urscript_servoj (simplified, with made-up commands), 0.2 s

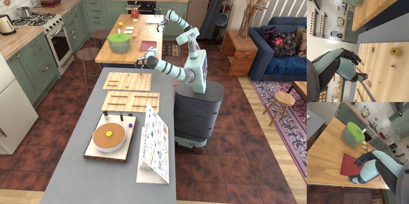R joints 114 91 -50 103 136 -130 96, 497 -329 324, 0 -1 -100, 98 -20 0, 37, tips 13 14 105, 20 64 106, 5 64 106. L joints 130 53 -97 110 99 -102 101, 570 113 140, 14 44 -89, -98 16 -8, 37, tips 13 -14 104, 20 -64 106, 5 -64 105. Torso joints 143. Base. Camera -37 1511 1089, 23 -70 -68, -95 -32 1
right: servoj([1.9905, 1.5826, -0.8714, 1.7903, 2.3686, -2.2692, 1.6782])
right: rq_move(137)
right: set_thumb([0.013, 0.014, 0.105])
right: set_index([0.020, 0.064, 0.106])
right: set_middle([0.005, 0.064, 0.106])
left: servoj([2.2633, 0.9268, -1.6909, 1.9233, 1.7244, -1.7864, 1.7544])
left: rq_move(136)
left: set_thumb([0.013, -0.014, 0.104])
left: set_index([0.020, -0.064, 0.106])
left: set_middle([0.005, -0.064, 0.105])
set_torso([0.143])
set_base([0.000, 0.000, 0.0000])

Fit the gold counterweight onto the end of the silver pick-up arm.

right: rq_move(136)
right: set_thumb([0.013, 0.015, 0.105])
right: set_middle([0.005, 0.065, 0.106])
left: servoj([2.2007, 0.8330, -1.6513, 1.8832, 1.6380, -1.7144, 1.6390])
left: set_index([0.020, -0.065, 0.106])
set_base([0.000, 0.000, 0.0001])
